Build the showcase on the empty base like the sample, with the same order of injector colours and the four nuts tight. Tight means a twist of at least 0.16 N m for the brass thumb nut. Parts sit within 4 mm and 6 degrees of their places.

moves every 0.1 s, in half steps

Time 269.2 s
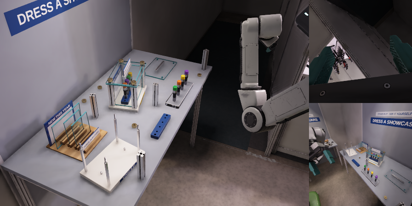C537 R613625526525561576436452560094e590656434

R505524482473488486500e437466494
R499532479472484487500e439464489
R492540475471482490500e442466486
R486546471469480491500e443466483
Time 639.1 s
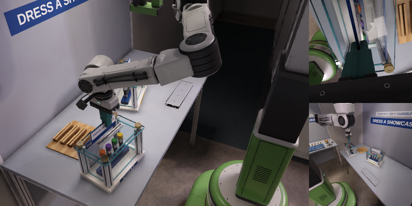C537 R453669434500600500415500553003e525580407

R501522497
hold
hold
hold
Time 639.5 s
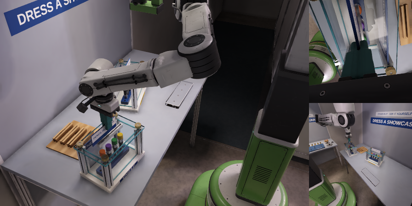C537 R453670434500600500415500553003e525581407

R509500514
R517504525500502500500
R518506529
R516504524
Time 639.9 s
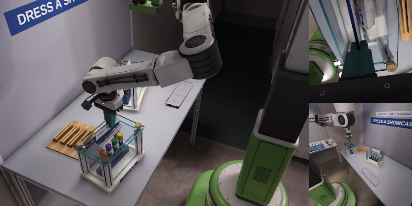C537 R456671438500600500416500554003e526582407

R510502515
hold
hold
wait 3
R500502500
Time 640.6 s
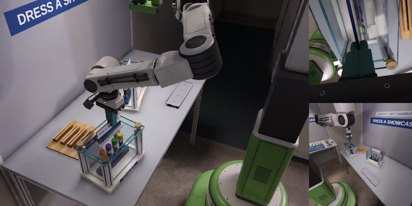C537 R457671440500600500416500554003e526582407

R500506500
R500508500
R500508500
R500510500
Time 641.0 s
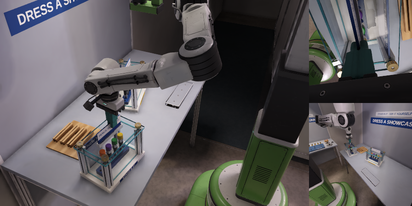C537 R457673440500600500416500554003e526583407

R500510500
R500510500
R500508500
R500510500
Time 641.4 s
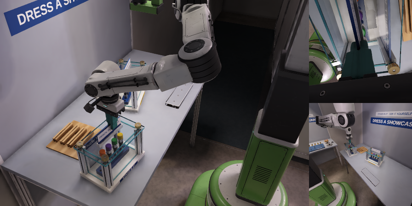C537 R457675439500600500416500554003e526585407

R500510500
R500508500
hold
hold
R500500500
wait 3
R500500500500500500540
R500500500500500500540
R500500500500500500540
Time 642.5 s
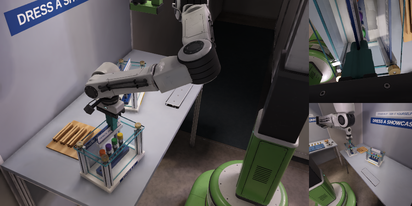C537 R457677439500600500416500554003e525586407

R500500500500500500540
R500500500500500500540
R500498500500500500540
R501498502500500500533
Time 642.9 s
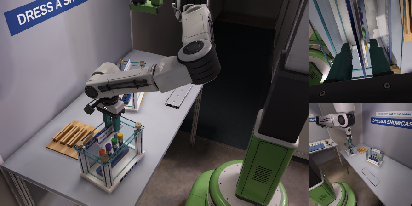C537 R457677439500600500416500554036e525586407

hold
R500500500
hold
R500492500
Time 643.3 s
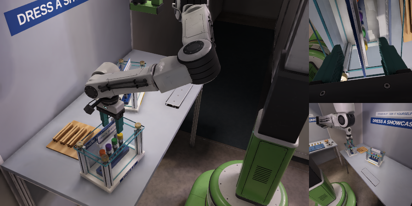C537 R457677439500600500416500554060e525586407

R501470502
R505448502
R513430509
R526426521
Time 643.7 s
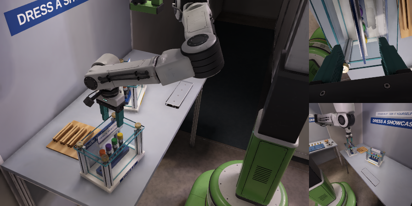C537 R458667440500600500416500554060e528580407

R541434536
R554448547e532458502
R561454553e533460504
R556458548e533464504
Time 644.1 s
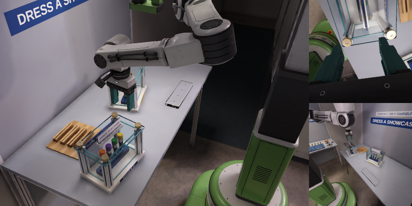C537 R468654449500600500416500554060e535570407

R549466541
R536476529
R518488514
R504496505
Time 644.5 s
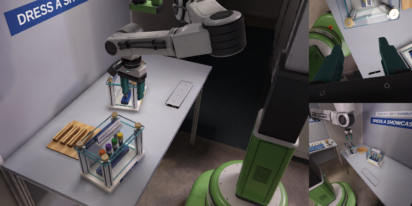C537 R476649456500600500416500554060e539566408

hold
hold
hold
hold
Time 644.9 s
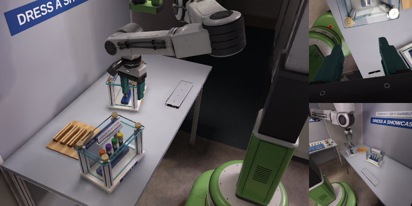C537 R476649456500600500416500554060e539566408

hold
hold
hold
hold
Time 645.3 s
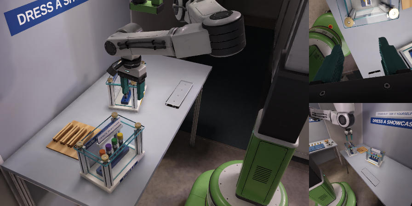C537 R476649456500600500416500554060e539566408

done
